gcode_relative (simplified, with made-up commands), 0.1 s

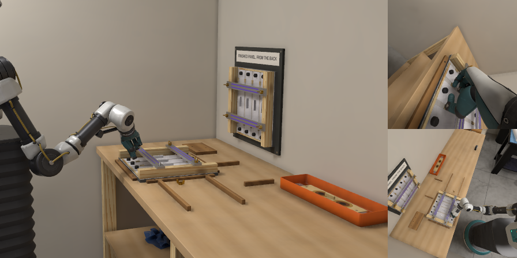R 522 -220 35, 34 -15 -93, 40 91 0, 9, tips 17 30 106, 18 64 108, 6 43 73, -10 40 66, -22 39 58. Base. Camera -531 -1853 509, 63 76 -18, 77 -64 1

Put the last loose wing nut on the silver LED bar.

G91 G1 X0.0 Y-6.6 Z3.5 A0.1 B0.4 C-1.0 S13.8
